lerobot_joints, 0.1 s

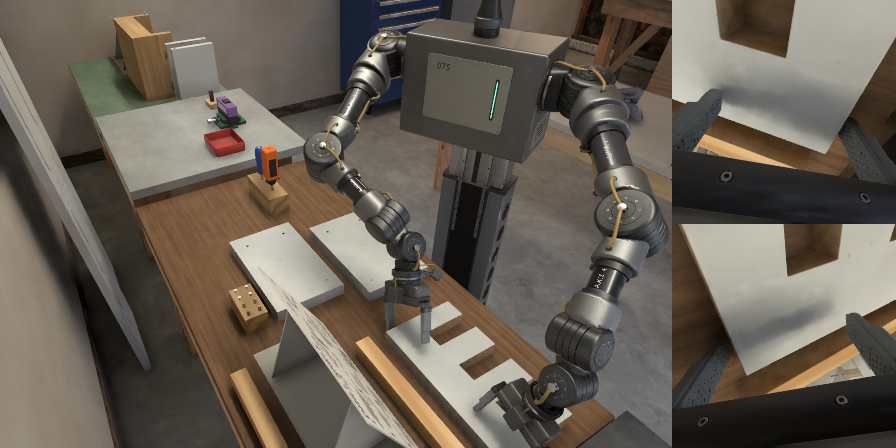R joints 65 0 -104 79 -40 -40 -10, 529 98 49, 42 33 -84, 22 87 45, 110. L joints 75 32 -120 45 -34 31 -86, 648 370 39, 15 -36 -92, 45 85 -25, 110. Torso joints 806. Base. Camera 1254 423 937, -65 -48 -59, -59 81 -1
{"right_j1.pos": 65.0, "right_j2.pos": 0.1, "right_j3.pos": -103.5, "right_j4.pos": 79.0, "right_j5.pos": -39.9, "right_j6.pos": -39.8, "right_j7.pos": -9.6, "right_grip.pos": 100, "left_j1.pos": 74.9, "left_j2.pos": 32.3, "left_j3.pos": -120.1, "left_j4.pos": 45.2, "left_j5.pos": -34.0, "left_j6.pos": 30.8, "left_j7.pos": -86.5, "left_grip.pos": 100, "t1.pos": 805.7, "forward.pos": 0.0, "left.pos": 0.0, "turn_left.pos": 0.0}

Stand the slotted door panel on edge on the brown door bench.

{"right_j1.pos": 65.0, "right_j2.pos": -0.3, "right_j3.pos": -103.5, "right_j4.pos": 78.4, "right_j5.pos": -39.9, "right_j6.pos": -39.6, "right_j7.pos": -9.7, "right_grip.pos": 100, "left_j1.pos": 75.1, "left_j2.pos": 32.5, "left_j3.pos": -119.9, "left_j4.pos": 45.8, "left_j5.pos": -34.1, "left_j6.pos": 30.4, "left_j7.pos": -86.3, "left_grip.pos": 100, "t1.pos": 805.7, "forward.pos": -0.1, "left.pos": 0.0, "turn_left.pos": 0.0}
